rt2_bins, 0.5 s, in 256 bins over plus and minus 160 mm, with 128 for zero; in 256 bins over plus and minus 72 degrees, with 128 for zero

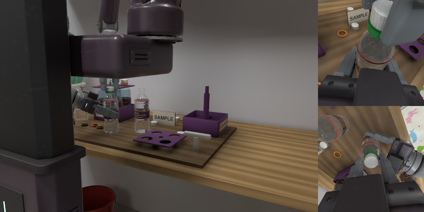R 310 141 194, 0 0 -100, -93 37 0, 40. L 315 133 91, 62 -66 -42, -73 -69 1, 60. Base. Camera -447 -482 315, 86 47 -20, 48 -88 0

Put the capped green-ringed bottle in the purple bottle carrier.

0 128 128 128 128 128 152 153 128 128 129 128 128 128 99 128 128 128
